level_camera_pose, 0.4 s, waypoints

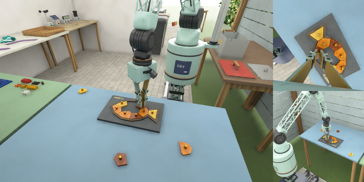R 25 497 591, 0 100 0, -81 0 -58, 11. Base. Camera 546, 0 58 82, 100 1 0
R506624398500600500419500442011 B500500500

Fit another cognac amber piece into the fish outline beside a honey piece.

R506624398501600500419501442029 B499500500
